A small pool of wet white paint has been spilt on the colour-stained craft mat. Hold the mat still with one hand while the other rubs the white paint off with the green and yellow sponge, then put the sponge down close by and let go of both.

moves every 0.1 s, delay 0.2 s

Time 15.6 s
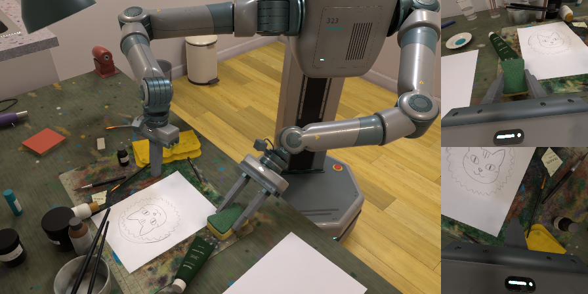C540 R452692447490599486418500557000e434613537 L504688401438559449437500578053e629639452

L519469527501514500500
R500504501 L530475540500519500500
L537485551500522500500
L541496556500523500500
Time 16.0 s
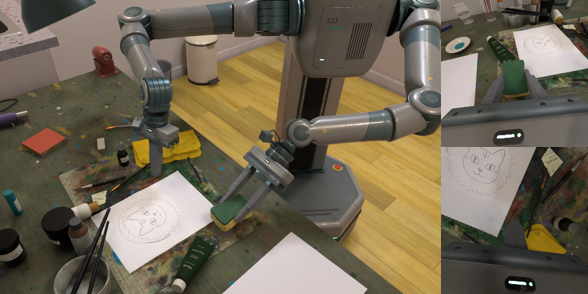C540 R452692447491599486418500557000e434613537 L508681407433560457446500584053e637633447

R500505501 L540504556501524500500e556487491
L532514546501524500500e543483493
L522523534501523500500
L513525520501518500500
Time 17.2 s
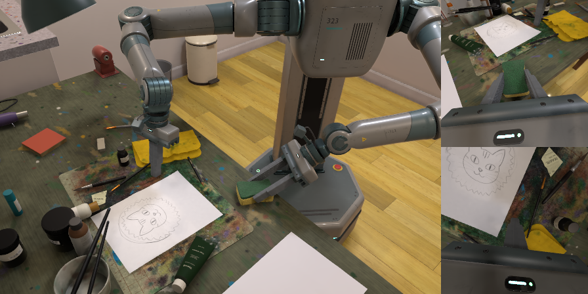C540 R452692447490599486418500557000e434613537 L522688427421560487483500599053e658627443

R500496501 L501501501500499500540
R500486501 L501500501500500500540
R501474501499500501500 L500497501500500500540
R502462502 L501490501500500500535
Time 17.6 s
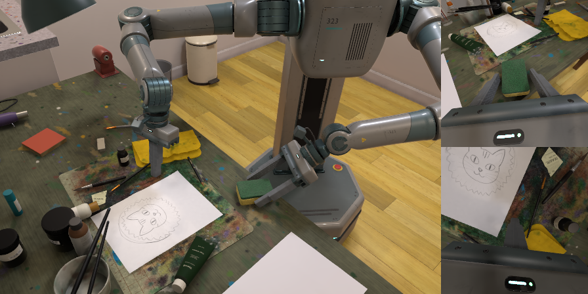C540 R452691447491599487418500557000e434613537 L522689427421560486483500598093e658628444

R503455503499500501540 L502481502
R503452504500500500540 L506465502
R504452506500500500540 L512452503
R504455506500500500540 L520444504
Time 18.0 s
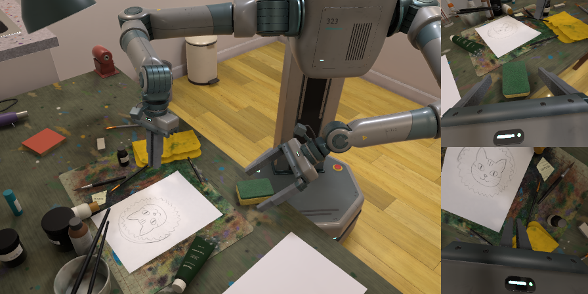C540 R452679448490598486418500557039e434613539 L523685427421560486483500599128e659625443

R504459507500500500540 L525442506e526454497
R504467506500500500540 L525451506
R503476505500500500539 L520462506
R502485503 L513477504
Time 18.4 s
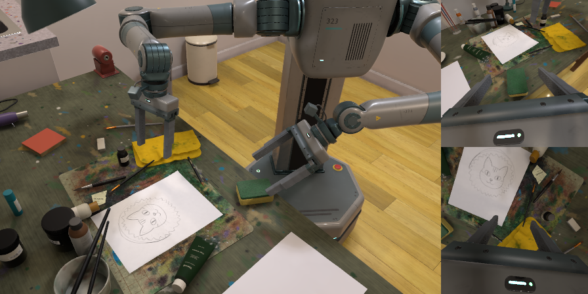C540 R453667449490598485418500557117e434612539 L529668428421560486482500598128e666612442

hold
hold
hold
R501499501
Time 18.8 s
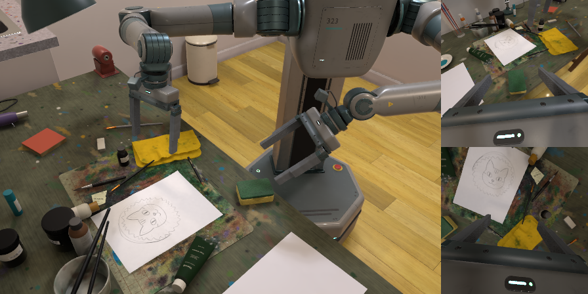C540 R453663450490598485418500557127e434612539 L532663429421560486483500598128e669608442

hold
hold
hold
hold
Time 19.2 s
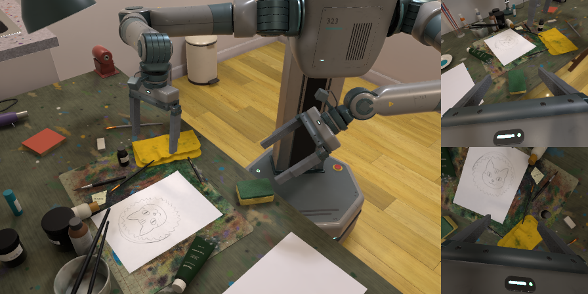C540 R453663450490598485418500557127e434612539 L532663429421560486483500599128e669607442

hold
hold
hold
hold
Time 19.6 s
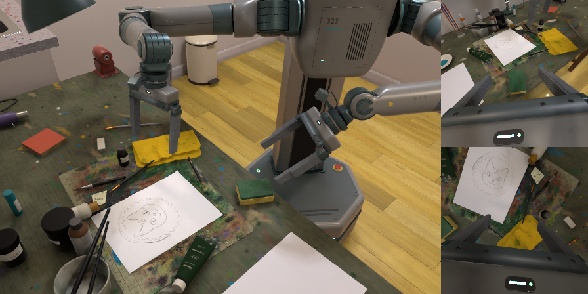C540 R453663450490598485418500557127e434612539 L532663429421560486483500598128e669607442

hold
hold
hold
hold
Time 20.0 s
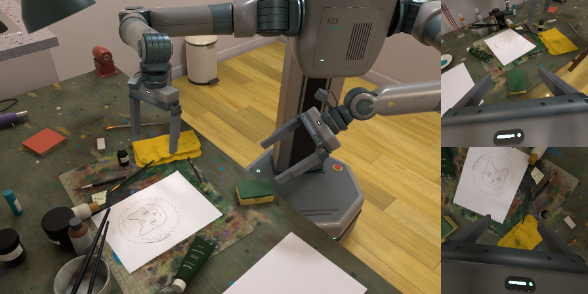C540 R453663450490598485418500557127e434612539 L532663429421560486483500598128e669607442

hold
hold
hold
hold
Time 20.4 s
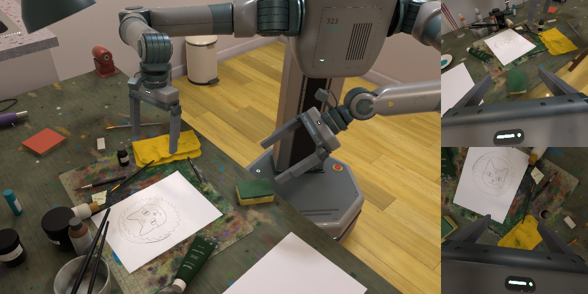C540 R453663450490598485418500557127e434612539 L532663429421560486483500598128e669607442

done
